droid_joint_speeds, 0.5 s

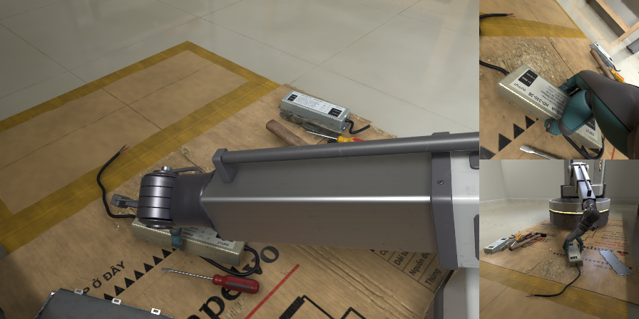R joints -23 68 225 -36 -67 103, 718 176 39, 3 8 -100, 43 -90 -6, 63, tips 16 11 122, 21 90 123, 4 88 123, -12 88 119, -28 92 103. Torso joints 10. Camera 325 434 655, 51 -53 -68, -72 -69 0

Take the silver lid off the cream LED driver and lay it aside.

[-0.02, 0.07, -0.020, -0.09, -0.06, -0.03, 0.48, 0.000, 0.000, 0.000, 0.000, 0.000, 0.000, 0.000, 0.000, 0.000, 0.000, 0.000, 0.000, 0.000, 0.006, -0.002, 0.001]
